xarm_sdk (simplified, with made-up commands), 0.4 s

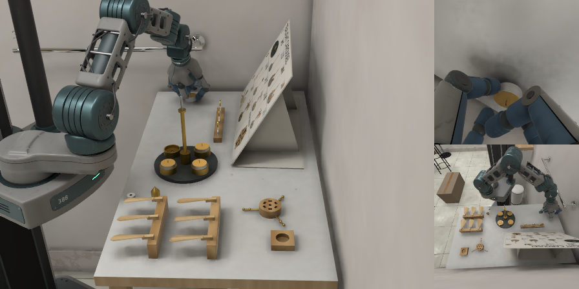R 104 620 22, -11 38 -92, -96 -27 0, 32, tips 0 -24 156, -20 0 121, 0 27 159, -39 0 158. Base. Camera 1058 -693 803, -47 72 -52, 85 53 -3
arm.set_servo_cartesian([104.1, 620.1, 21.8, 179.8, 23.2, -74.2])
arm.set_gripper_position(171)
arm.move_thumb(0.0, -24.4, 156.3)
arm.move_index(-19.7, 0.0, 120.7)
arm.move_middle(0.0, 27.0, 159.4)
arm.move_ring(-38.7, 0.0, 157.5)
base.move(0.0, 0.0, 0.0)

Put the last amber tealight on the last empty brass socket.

arm.set_servo_cartesian([131.6, 574.0, 32.9, 179.9, 23.3, -74.2])
arm.set_gripper_position(92)
arm.move_thumb(0.0, -15.8, 152.6)
arm.move_index(-19.6, 0.0, 120.8)
arm.move_middle(0.0, 12.1, 153.8)
arm.move_ring(-38.8, 0.0, 157.5)
base.move(0.1, 0.0, 0.0)
